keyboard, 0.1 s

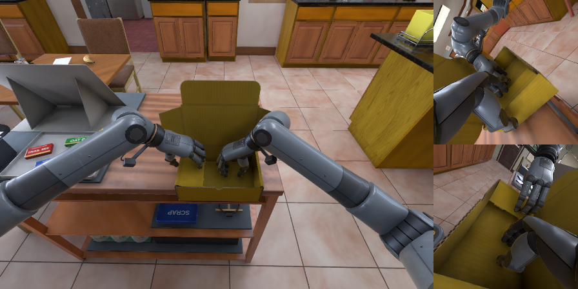R 53 528 397, 3 100 -5, -98 4 18, 30, tips 16 24 124, 26 70 124, 6 70 125, -15 70 121. L -94 485 402, 10 97 23, -99 9 4, 60, tips 17 -10 124, 27 -87 125, 6 -85 125, -16 -84 121. Base. Head 0 45. Camera 1398, 0 70 71, 100 0 0

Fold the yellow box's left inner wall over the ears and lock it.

R> z6 L> f9 w1 k1 q1 j3 x1
